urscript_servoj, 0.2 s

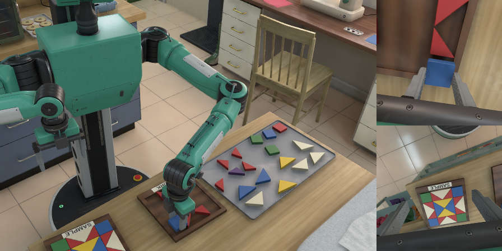R joints 105 56 -86 126 -74 98 -109, 443 -235 1041, 0 0 -100, 0 100 0, 110. L joints 84 17 -94 78 85 -83 -21, 650 36 830, -1 0 -100, 99 13 -1, 45. Torso joints 573. Base. Camera 1351 -375 1853, -67 41 -62, 50 86 4
servoj([1.8293, 0.9856, -1.5083, 2.1954, -1.2923, 1.7095, -1.9077]) # right
rq_move(0) # right
servoj([1.4585, 0.3029, -1.6408, 1.3698, 1.4880, -1.4500, -0.3686]) # left
rq_move(151) # left
set_torso([0.573])
set_base([0.000, 0.000, 0.0000])

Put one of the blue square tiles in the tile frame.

servoj([1.4583, 0.3074, -1.6408, 1.3757, 1.4874, -1.4501, -0.3671]) # left
rq_move(165) # left
